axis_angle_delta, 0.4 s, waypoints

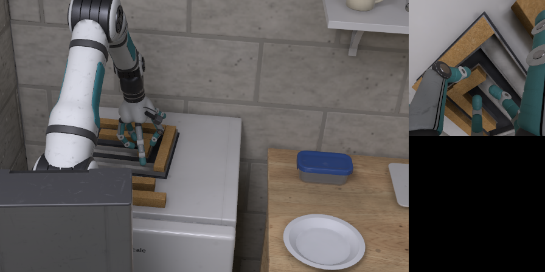R 629 -146 916, 3 -13 -99, 28 95 -11, 44, tips 0 -30 146, 112 -36 130, 18 24 146, -18 25 146, -112 -36 130. Base. Camera -1000 -148 2016, 83 -9 -55, -8 -100 5

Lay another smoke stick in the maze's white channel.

position: -4.6 0.7 2.5; rotation: 0.15 -0.67 -0.72 24.9; gripper: 4.4; thumb: 0.0 0.0 0.0; index: 0.1 0.0 -0.1; middle: 0.1 0.1 0.0; ring: 0.0 -0.1 0.0; little: 0.0 0.0 0.0
base: 0.0 0.0 0.0
